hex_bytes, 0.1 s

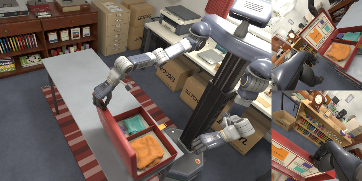R -63 741 657, 4 100 3, -85 5 -52, 3, tips 15 39 123, 21 56 124, 4 58 124, -13 57 122, -28 58 109. L 441 842 523, -14 99 -1, 98 14 12, 45, tips 15 -17 124, 21 -77 125, 4 -77 125, -13 -77 122, -27 -79 109. Base. Camera 1120, 9 68 73, 99 -13 0

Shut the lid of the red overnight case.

8017EE7FE800800800FFF7F97E680780181880D80080C801800800800800800800800800800800800800884800800800800800800800800800800800800800800800800800800
